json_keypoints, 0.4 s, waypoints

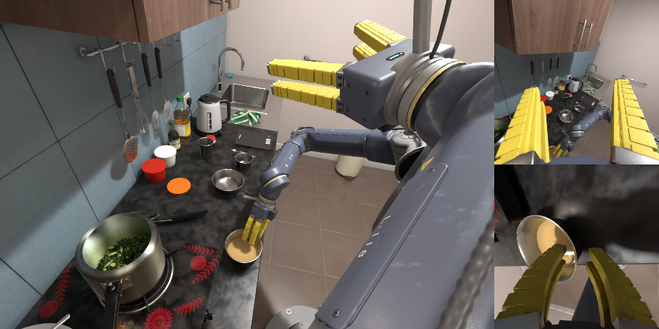R 436 -87 45, 13 37 -92, -30 -87 -39, 37. L 387 36 703, 60 -80 -7, -74 -58 35, 110. Camera 401 407 782, 14 -77 -63, -96 -25 10
{"right": {"points": [421.0, -131.7, 155.2, 444.7, -62.2, 56.0, 427.6, -111.9, 33.6]}, "left": {"points": [315.2, 132.4, 711.8, 338.6, -1.3, 725.9, 434.7, 74.1, 681.0]}}

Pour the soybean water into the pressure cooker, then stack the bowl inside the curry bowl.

{"right": {"points": [421.1, -132.0, 155.2, 439.4, -78.6, 48.8, 433.3, -96.3, 40.8]}, "left": {"points": [315.3, 132.4, 711.8, 338.7, -1.3, 725.8, 434.7, 74.1, 680.7]}}
